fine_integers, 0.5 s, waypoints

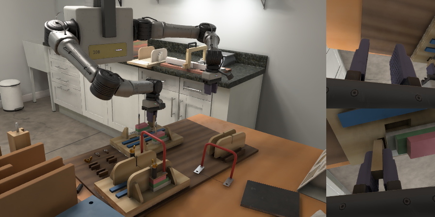R 288 130 100, 8 -10 -99, 8 -99 10, 11. L 438 390 249, 0 0 -100, 8 -100 0, 33. Base. Camera 1436 -668 698, -74 56 -36, 60 80 3
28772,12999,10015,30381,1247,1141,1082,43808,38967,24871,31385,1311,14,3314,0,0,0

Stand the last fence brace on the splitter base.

28805,12638,9579,30383,1247,1136,0,43813,38982,24945,31384,1311,17,3314,-39,-11,1
